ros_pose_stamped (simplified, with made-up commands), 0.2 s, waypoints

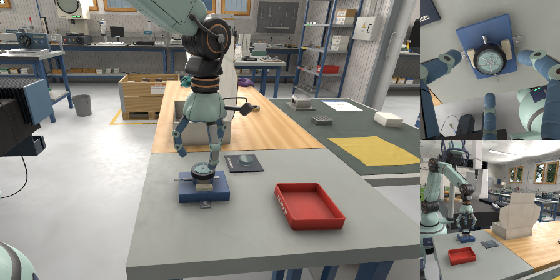R 399 161 105, 0 0 -100, -78 -62 0, 84, tips 0 -50 147, 43 25 147, -43 25 147. Base. Camera 295 -351 376, 20 89 -41, 98 -21 2
pose: {position: {x: 0.3988, y: 0.1610, z: 0.1046}, orientation: {x: -0.901, y: 0.434, z: 0.001, w: 0.002}}
gripper: {position: 0.0835}
thumb: {thumb_x: 0.0000, thumb_y: -0.0504, thumb_z: 0.1466}
index: {index_x: 0.0428, index_y: 0.0247, index_z: 0.1468}
middle: {middle_x: -0.0428, middle_y: 0.0246, middle_z: 0.1468}
base: {forward: 0.0000, left: 0.0000, turn_left: 0.000}

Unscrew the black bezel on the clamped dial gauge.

pose: {position: {x: 0.3982, y: 0.1618, z: 0.0935}, orientation: {x: -0.901, y: 0.433, z: -0.001, w: 0.002}}
gripper: {position: 0.0779}
thumb: {thumb_x: 0.0000, thumb_y: -0.0454, thumb_z: 0.1466}
index: {index_x: 0.0388, index_y: 0.0227, index_z: 0.1468}
middle: {middle_x: -0.0388, middle_y: 0.0226, middle_z: 0.1468}
base: {forward: -0.0001, left: 0.0000, turn_left: 0.000}
